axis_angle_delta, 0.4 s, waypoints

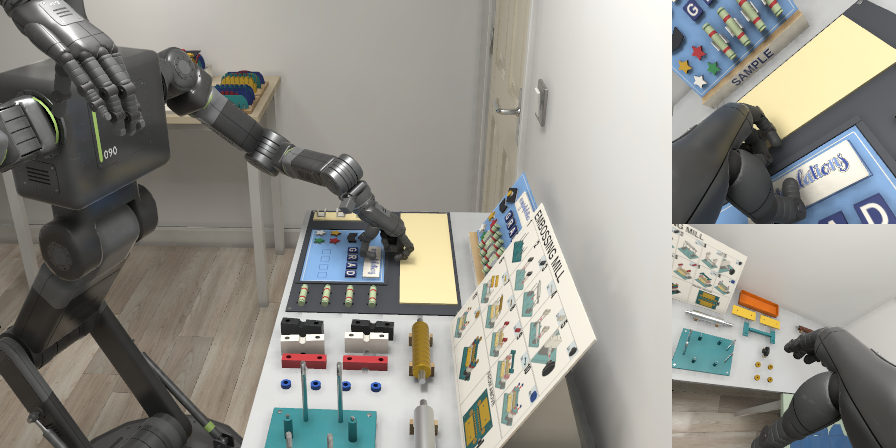R 426 -408 548, -1 0 -100, 100 0 -1, 96, tips 15 -12 123, 21 106 124, 4 106 125, -13 107 122, -28 104 102. L 493 309 4, -5 -2 -100, -92 -38 5, 24, tips 17 -19 107, 16 -74 108, 6 -43 74, -10 -40 66, -21 -39 60. Base. Camera 1080 -1048 818, -42 80 -44, 89 45 -2

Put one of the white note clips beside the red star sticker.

right position: -0.1 0.0 0.0; rotation: -0.43 -0.90 0.12 0.1
left position: -0.7 1.5 3.4; rotation: -0.01 -0.06 -1.00 11.3; gripper: 1.6; thumb: 0.0 -0.5 0.0; index: 0.1 0.5 0.0; middle: 0.0 0.0 0.0; ring: 0.0 0.0 0.0; little: 0.0 0.0 0.0
